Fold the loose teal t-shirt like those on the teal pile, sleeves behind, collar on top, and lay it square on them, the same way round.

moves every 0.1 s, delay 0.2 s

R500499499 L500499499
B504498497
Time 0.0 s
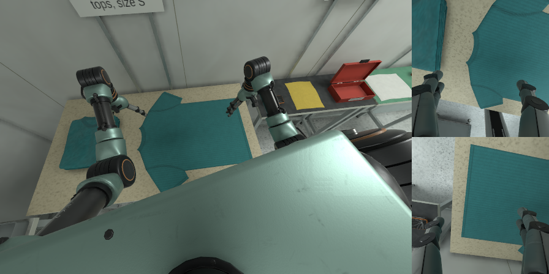C565 R546650361500600500406500465126t500425646i512574647m488574647e576618291 L410645342500600500594500535126t500575645i512426647m488426647e434608268 E480564

B514494488
B527487477
B539481468
L502502506 B547477462
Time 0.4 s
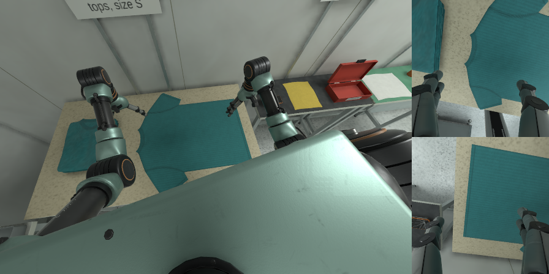C564 R547649362500600501406500465126t500425646i512574647m488574647e576618295 L410645343500600501594500535126t500575645i512426647m488426647e434608272 E480564

B550476459
B548476459
R501497495 B543479463
B533484472
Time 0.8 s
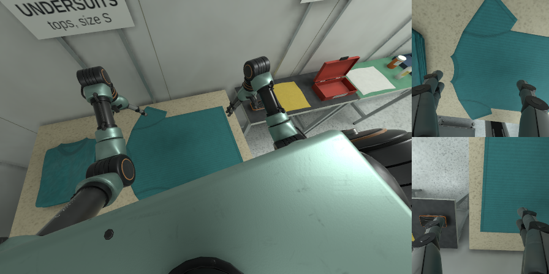C565 R546651360500600499406500465126t500425646i512574647m488574647e576618289 L410646341500600499594500535126t500575645i512426647m488426647e434607267 E480564

B521490481
B507496493
hold
hold
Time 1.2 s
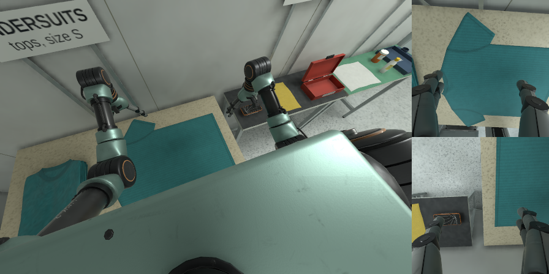C565 R546650359500600499406499465126t500425646i512574647m488574647e576618288 L410646340500600499594501535126t500575645i512426647m488426647e433608265 E480564

hold
hold
hold
hold
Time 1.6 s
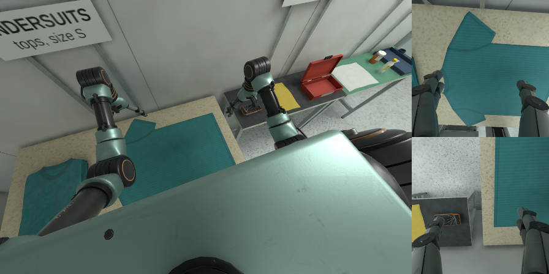C565 R547650361500600500406500465126t500425646i512574647m488574647e576618292 L410645342500600500594500535126t500575645i512426647m488426647e434608270 E480564

hold
hold
hold
hold
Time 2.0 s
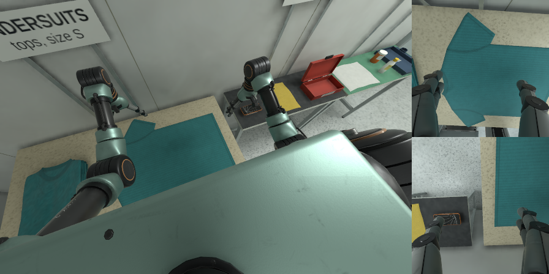C565 R546650360500600500406500465126t500425646i512574647m488574647e576618291 L410645341500600500594500535126t500575645i512426647m488426647e434608268 E480564

E510498
E535492
E568485
E594480
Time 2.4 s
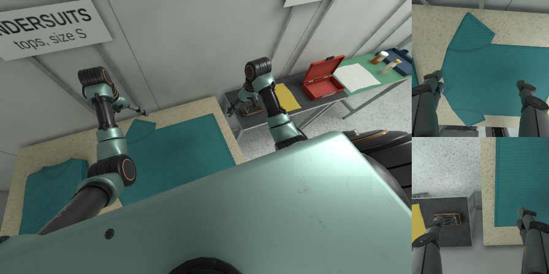C564 R556650357500600500404500472126t500425646i512574647m488574647e580618285 L418646348500600500596500528126t500575645i512426647m488426647e437608273 E484563

E604478
E590481
E561487
hold
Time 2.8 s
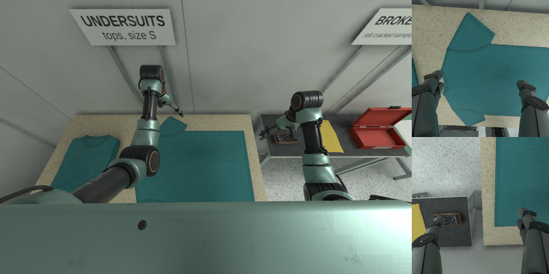C559 R597652328500600500400500508126t500425646i512574647m488574647e594620252 L465647369500600500600500491126t500575645i512426647m488426647e455609292 E505559

hold
hold
hold
hold
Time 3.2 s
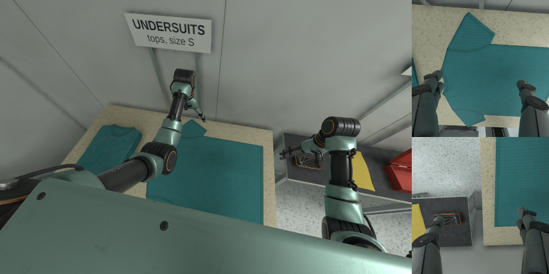C558 R607652316500600500402500519126t500425646i512574647m488574647e595620242 L481648371500600500598500480126t500575645i512426647m488426647e462610296 E512557

hold
R498499501t500503500i500497500m500497500 L499499500t500497500i500503500m500503500
R497498503t500505502i500496501m500496501 L499499502501500500500t500495502i500504502m500504502
R496497506501500500500t500503500i500497500m500497500 L498498506502500499500t500497500i500503500m500503500
R495497509t500504501i500497501m500497501 L498498508503500499500t500496501i500503501m500503501
R493497512501500500500t500514503i500489503m500489503 L498498510504500499500t500486504i500511503m500511503
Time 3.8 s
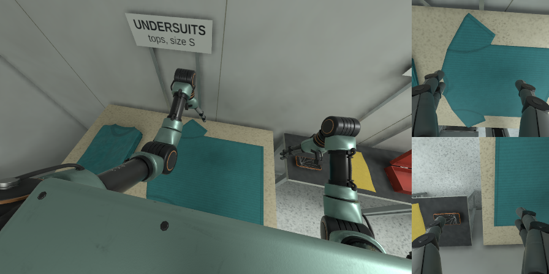C558 R606652318500600500402500519125t500429647i512570647m488570647e594620243 L480648373500600501598500480125t500571646i512429648m488429648e462609297 E512557

R493496514501500499500t500503499i500497499m500497499 L498498512505500499500t500497499i500503499m500503499
R491495517502500499500 L497497515506500499500
R490495519t500501497i500498498m500498498 L497497517506500499500t500500497i500502498m500502498
R490495520502500500500t500501499i500498499m500498499 L497497517507500499500t500498500i500499500m500499500
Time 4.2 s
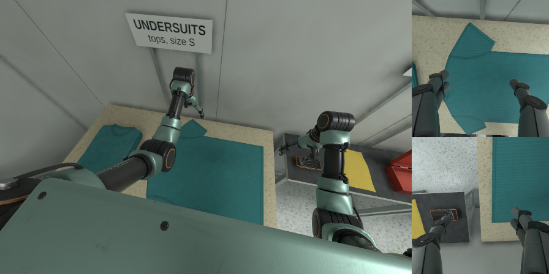C558 R603651324500600502402500520113t500435647i512564648m488564648e589620249 L480647379501600508598500480113t500565647i512435648m488435648e461608299 E512557

R490495521t500506500i500496500m500496500 L497497518507500498500t500488502i500509502m500509502
R491495521502500499500t500503500i500496500m500496500 L497497518507500498500t500497499i500504499m500504499
R490495520502500499500t500507500i500496500m500496500 L497497518507500498500t500494499i500509499m500509499
R490495520502500499500i500496500m500496500 L498498517507500499500t500497499i500503499m500503499
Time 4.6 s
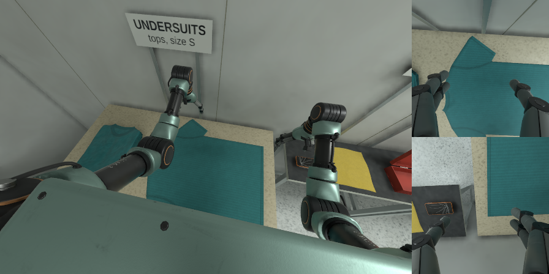C558 R599649334501600504402500520104t500439646i512561647m488561647e584619258 L479646388504598518598500480101t500559647i512441648m488441648e460607301 E512557

R490495520502500500500t500505500i500496500m500496500 L498497517507500499500t500494501i500503501m500503501
R491495520502500500500t500506500i500496500m500496500 L498497517507500499500t500502500i500502500m500502500
R491495520503500499500t500507500i500492500m500492500 L497496517507500498500t500496499i500508499m500508499
R490495521t500501500i500496500m500496500 L497497517506500498500t500499499i500499499m500499499
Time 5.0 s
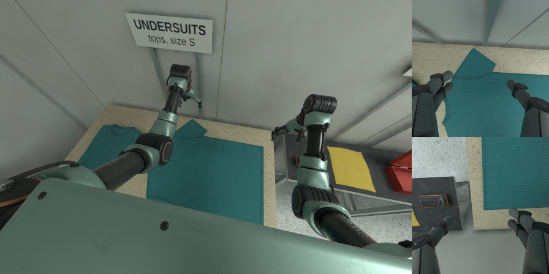C558 R596648342501600506402500520095t500445646i512557647m488557647e579616265 L478645395505596527598500480094t500555647i512444648m488444648e458605303 E512557

R490495520502500500500t500509501i500490501m500490501 L497497517506500499500t500489500i500506500m500506500
R490494521502500500500t500501500i500495500m500495500 L498497518507500499500t500496500i500505500m500505500
R491495520502500499500t500507500i500492500m500492500 L498497518507500499500t500491500i500509500m500509500
R491495520502500499500t500505499i500496499m500496499 L498497517507500498500t500496500i500500499m500500499
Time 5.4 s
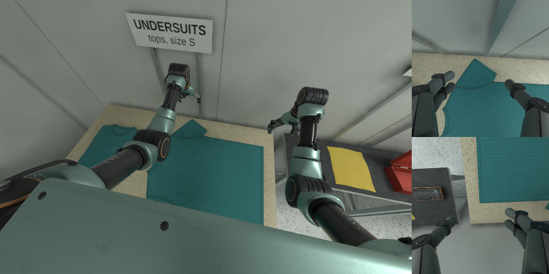C558 R591646353502600510402500519079t500451646i512548647m488548647e575612272 L477644404507593537598500480081t500549646i512451647m488451647e457603305 E512557

R491495519502500500500t500507500i500496500m500496500 L497497516507500498500t500495500i500505500m500505500
R491495518502500500500t500506500i500495500m500495500 L497497515506500499500t500503500i500503500m500503500
R492496516502500500500t500507500i500495500m500495500 L498498513505500499500t500496499i500509500m500509500
R494496512t500504500i500495500m500495500 L499498510504500499500t500492500i500505500m500505500
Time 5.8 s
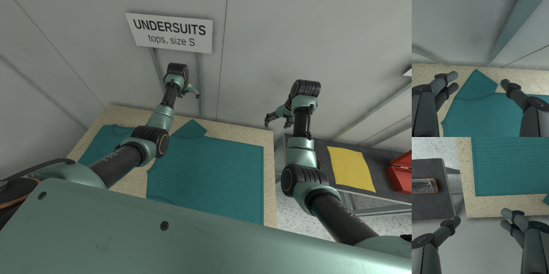C558 R587644361502599512402500519067t500458646i512543647m488543647e572607278 L476644412509589545598500480073t500546646i512455647m488455647e456600307 E512557

R495497509501500500500t500504500i500495500m500495500 L500498508504500499500t500490500i500508500m500508500
R497497506t500505500i500495500m500495500 L500497505t500495500i500505500m500505500
R498498503501500499500i500495500m500495500 L499498502502500500500t500495500i500505500m500505500
Rt500502500i500498500m500498500 Lt500499500i500501500m500501500
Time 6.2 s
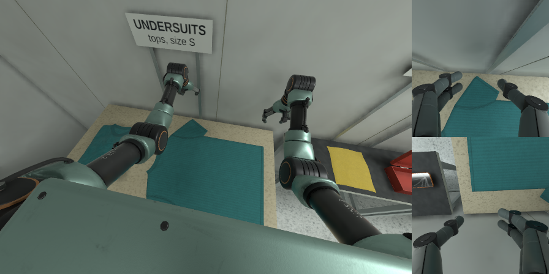C558 R586643365502599513402500519058t500463646i512538647m488538647e570604281 L476643415510587548598500480058t500538646i512462647m488462647e456599309 E512557

Rt500508498i500493499m500493499 Lt500491498i500506499m500506499
Rt500501500i500498500m500498500 Lt500498500i500503500m500503500
Rt500505499i500496499m500496499 Lt500493499i500505500m500505500
Rt500497500i500501500m500501500 Lt500502501i500500501m500500501
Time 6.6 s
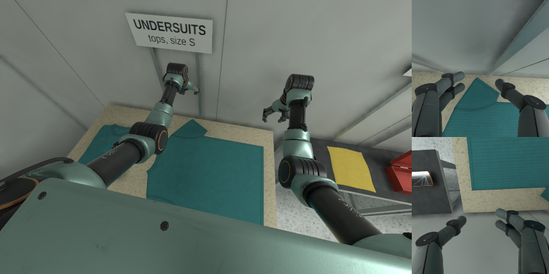C558 R586643366503599514402500519047t500469645i512532646m488532646e570604281 L476643416510587549598500480048t500532645i512467646m488467646e455599309 E512557

hold
R500498498 L500498498i500499500m500499500
L500498497
L500498497
hold
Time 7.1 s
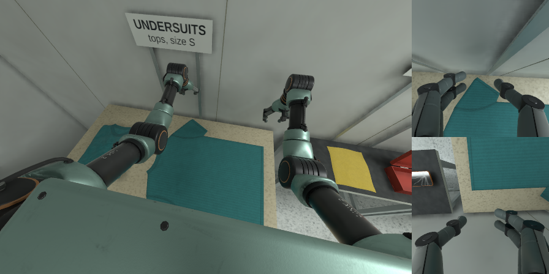C558 R586643366503599514402500519050t500466645i512533646m488533646e570604281 L476643416510587549598500480049t500534646i512467647m488467647e455599308 E512557

hold
hold
R499501498 L500501498
R499506498e501506502 L500506498e501504502
R500512498e501512502 L500512498e501511502
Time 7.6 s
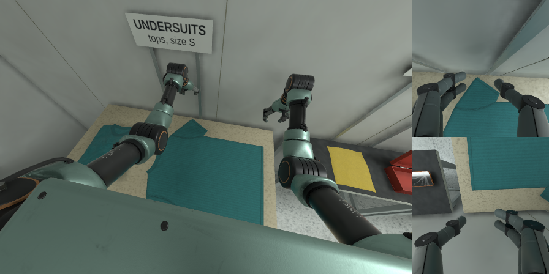C558 R586643366503599514402500519050t500466645i512533646m488533646e570604281 L476643416510587549598500480049t500534646i512467647m488467647e455599308 E512557

R500517499e501517502 L500517499e500516503
R500520499e501518502 L500519499e500517503
R499525499e501520501 L499525499e500519502
R500525499e501520501 L499525499e500519502
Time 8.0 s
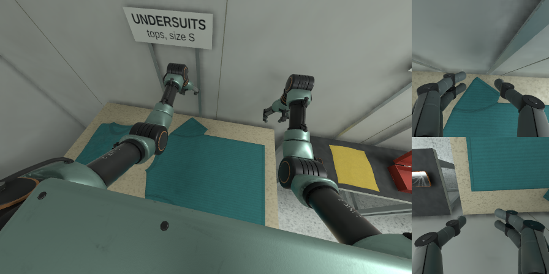C558 R586644366503599513402500519050t500466645i512533646m488533646e570603281 L476644416510587549598500480049t500534646i512467647m488467647e455598308 E512557

R500523498e501520501 L499522498e500519502
R500520498e501519502 L500519498e501518502
R500518499e501518502 L500519498e501517502
R500518499e501518502 L500519498e501518502
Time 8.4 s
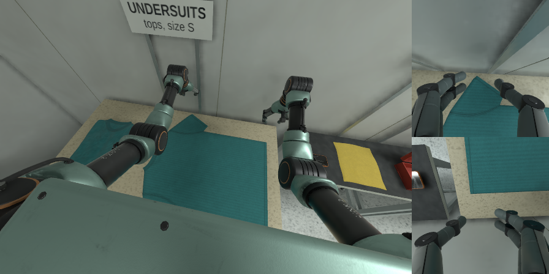C558 R586645366503599514402500519050t500466645i512533646m488533646e570605281 L476645416510587549598500480049t500534646i512467647m488467647e455599308 E512557

R500519499e501519502 L500519498e501518502
R499521498e501520502 L500520499e501519502
R499519498e501519502 L500519499e500518502
R500519499e501518502 L500518499e500518502
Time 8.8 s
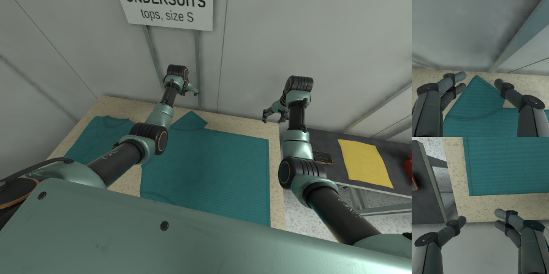C558 R585645366503599513402500519050t500466645i512533646m488533646e570604281 L476645416510587549598500480049t500534646i512467647m488467647e455598308 E512557

R500520499e501519502 L500519498e500518502
R500520499e501519502 L499520498e500518502
R500520499e501519502 L500520498e500518502
R500519499e501519502 L500519499e500518502
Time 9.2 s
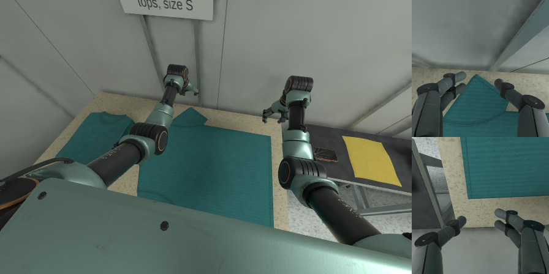C558 R586645366503599514402500519050t500466645i512533646m488533646e570605281 L476645416510587549598500480049t500534646i512467647m488467647e455599308 E512557

R499520498e501520502 L500520499e501519502
R500520499e501519501 L499520499e500519502
R500521499e501520501 L499521498e500519502
R500519499e501519502 L500519498e500519502
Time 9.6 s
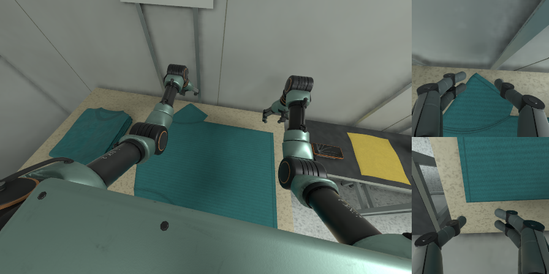C558 R585645366503599514402500519050t500466645i512533646m488533646e570605281 L476645416510587549598500480050t500534646i512467647m488467647e455599308 E512557

R499517499e501519502 L500517498e501518502
R499514499e501518502 L500514499e501518502
R500510498e501513502 L500509499e500513502
Re501505502 L500503499e500505502
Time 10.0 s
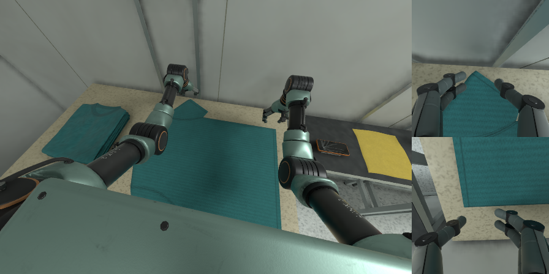C558 R585644366503599514402500519050t500466645i512533646m488533646e570604281 L476644416510587549598500480050t500534646i512467647m488467647e455599308 E512557

R500500499
hold
hold
hold
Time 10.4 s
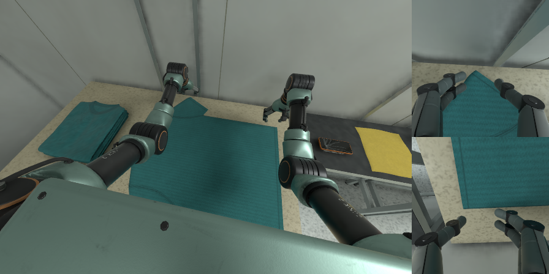C558 R586643366503599514402500519050t500466645i512533646m488533646e570604281 L476643416510587549598500480050t500534646i512467647m488467647e456599309 E512557

R500504498499500501500 L499504499500499501500
R500508498498500501500 L498508499
R501513498497500501500 L498513500501499503500
R501516498497500501500 L497516500501499504500
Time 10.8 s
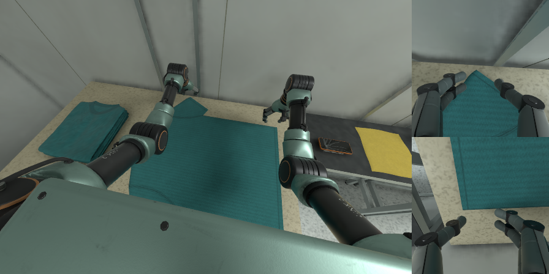C558 R585645366502599512402500519050t500466645i512533646m488533646e570604282 L476645416509587549598501481050t500534646i512467647m488467647e456599309 E512557

R501518498496500502500 L497517500501499504500
R501517497496500502500 L497516501501499504500
R501514498497500501500 L498513500501499503500
R500511498497500501500 L498510499
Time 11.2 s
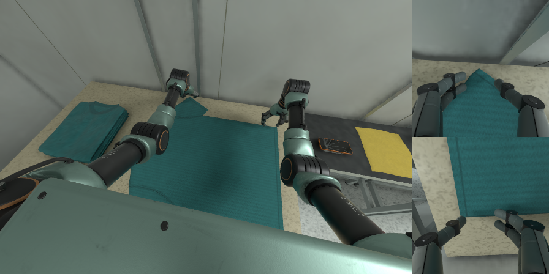C558 R586653365500600506402499519050t500466645i512533646m488533646e571602283 L474653417502586550598508483050t500534646i512467647m488467647e457598309 E512557

R500507498 L498507499500500501500
R500506498 L498506499
R500506498 L499504499
R500504499 L500504498
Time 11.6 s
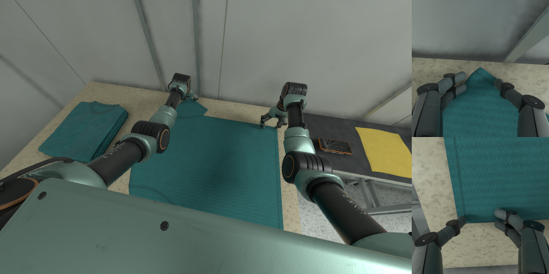C558 R586656365499600503402498520050t500466645i512533646m488533646e572601284 L474656417501586550598509483050t500534646i512467647m488467647e457598309 E512557

R500503499 L500503498
R500503499 L500503498
Rt500499501
R499503499 L499504498t500501500
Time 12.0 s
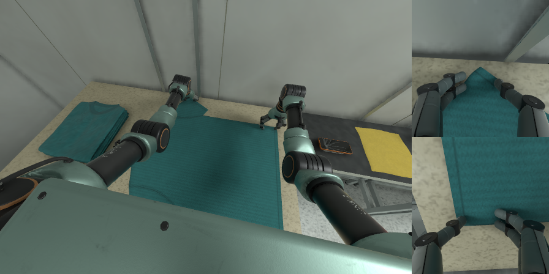C558 R586658365499600504402498520050t500466645i512533646m488533646e572601285 L474657418501586551598509483049t500533646i512467647m488467647e457597310 E512557

Ri500500501
hold
Ri500500501
Lt500502500
Lt500501500
Rt500506499i500496499m500496500 L500503498500499502500t500495499i500504499m500504499
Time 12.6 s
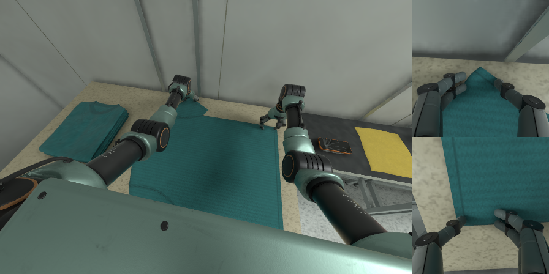C558 R586658366499600504402499519050t500466645i512533647m488533646e572601285 L474658418501586551598508483049t500534645i512467647m488467646e458597311 E512557

R498503499t500513497i500491498m500491498 Lt500488498i500509499m500509499
R497503499t500522494i500484496m500484497 L500503498500500502500t500479495i500516497m500516497
R497502499t500527490i500477494m500478494 L499502498500500502500t500472490i500522494m500522494
R498501499t500520493i500481496m500483496 Lt500479493i500518495m500520495
R498500499t500508499i500489499m500490499 L500501497500499501500t500490498i500510498m500512498
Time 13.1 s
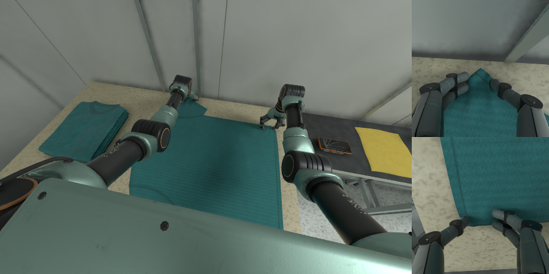C558 R585658365499600504402498519017t500485640i512520643m488519644e571601285 L474658418499586551598511484018t500515641i512481644m488479644e458597310 E512557

R497499499t500499503i500497501m500498501 L500500498500499502500t500502504i500502502m500502502
R497499499t500497504i500499502m500500502 Lt500505505i500498503m500498503
R497500499t500495504i500502502m500503502 L500500498500500501500t500507504i500495503m500495503
R497500500t500492504i500505502m500505502 L500501498501500502500t500510504i500493503m500492504
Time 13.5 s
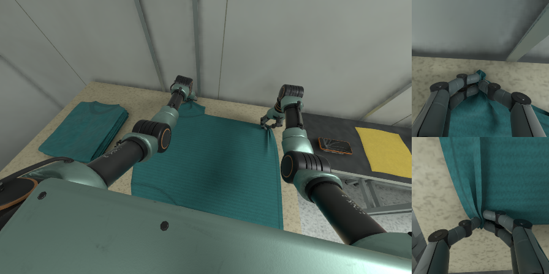C558 R584658365499600504402498520005t500491641i512512643m488512643e571601285 L474658417497586551598513485001t500508641i512490643m488490642e459597310 E512557

R497501500t500489504i500508503m500507503 Lt500511504i500491503m500490504
R497501499t500492503i500506503m500504502 L500501499500499502500t500508503i500495502m500492504
R496501499t500494502i500506502 L499502499500499502500t500506503m500493503
L500502498500499502500t500503501m500497501
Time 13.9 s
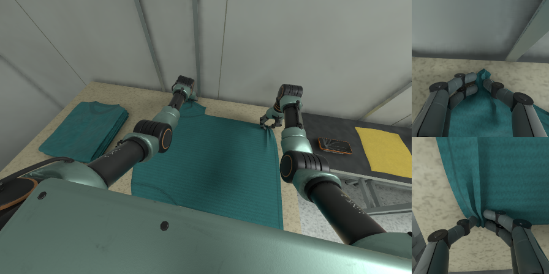C558 R583658366499600504402498519018t500482645i512516645m488518646e570601285 L474658418494585552598516485017t500517644i512482647m488484646e460597310 E512557

R497502500t500505499i500498500m500496499 L500503498500499503500t500497499i500504498m500503499
R496502500t500513496i500492498m500490497 Lt500491497i500509497m500509497
R496502499t500522490i500484494m500483493 L499503498500500502500t500483493i500515494m500515494
R497502499t500526486i500480492m500479491 Lt500478488i500519492m500520491
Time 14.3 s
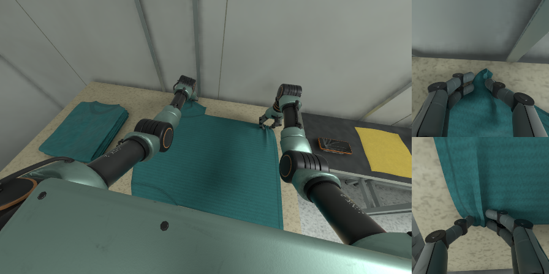C558 R583658366499600504402498520017t500482645i512516645m488517646e569601285 L475658418491585552597519486016t500516644i512483646m488482646e461596310 E512557

R497501499i500483493 L500501498t500480489i500517493m500519492
R497500499t500520489 L500500498t500485492i500514494m500515494
R498500499t500521488i500484493m500483492 Lm500513495
R498500500 Li500514494
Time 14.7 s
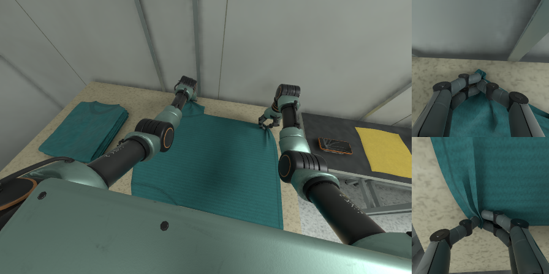C558 R581659366499600504402498520002t500491642i512509643m488510644e569601285 L474658417490585552597520486000t500501638i512494643m488495641e461596310 E512557

Lt500488493i500515493m500510496
Lt500487493m500511496
R499500499 Lt500486492i500516492
Lm500511495
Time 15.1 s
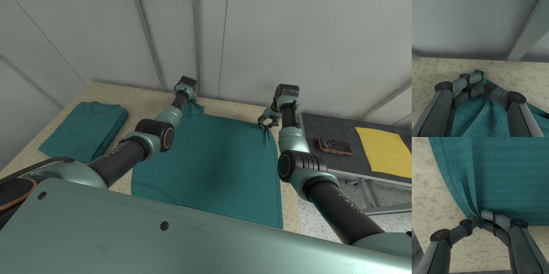C558 R581659366499600504402498520002t500491642i512509643m488510644e569601285 L474658417490585552597520486000t500500639i512494643m488498641e461596310 E512557

L500500499t500486491m500512494
Lt500486492i500513494
hold
Lt500486491m500512494
Lt500485491i500514493
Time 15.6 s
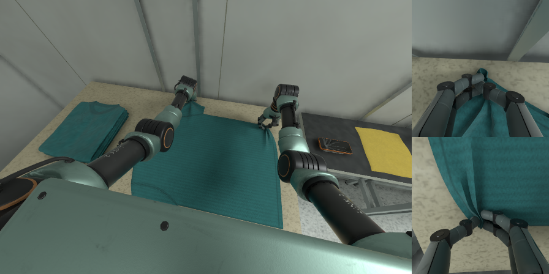C558 R580659366499600504402498520002t500491642i512509644m488510644e568601285 L474658417490585552597520486000t500498639i512498643m488499642e461596310 E512557

Lm500513494
hold
Lt500485490i500515492m500514494
R500498498501500500500 L500498498500500499500t500484490
R499496498 L499494496500500498500
R499494497502500499500m500482492 L498490495500501498500t500484489i500515492m500515492
R499492496502500498500t500521488 L499486495500501497500t500489493i500510495m500511495
R499491496502500498500 L499484494500501497500t500494497i500506498m500506498
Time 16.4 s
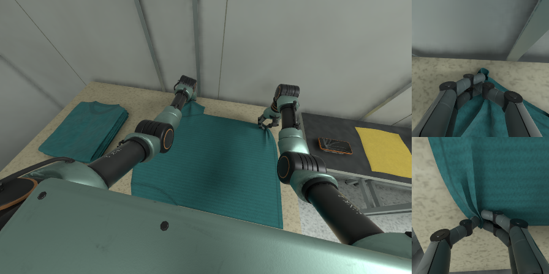C558 R580657365499600505402498520002t500491642i512509644m488510644e568602283 L474656416492585552597518486000t500497640i512500643m488500643e460599308 E512557

R499491497502500499500 L499486494499500497500t500491495i500508496m500508496
R500493497 L499488495499500498500t500488492i500511494m500511494
R500495497501500500500 L499491496t500485490i500514492m500514492
R500497498 L499495497500501499500t500483488i500516491m500516491
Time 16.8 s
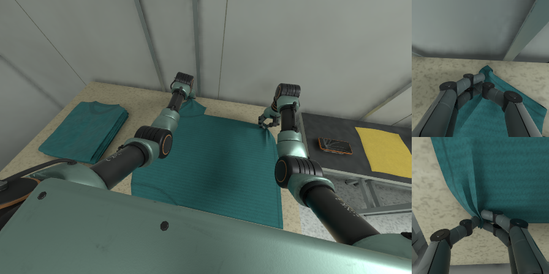C558 R580655365501600508402499520002t500491642i512509644m488510644e567605282 L474651415496586552598514485000t500498640i512499644m488499644e459601306 E512557

hold
Ri500483493 Lt500487492i500512494m500512494
Lt500493495i500506497m500506497
Rt500522488 Lt500496498i500503499m500503499
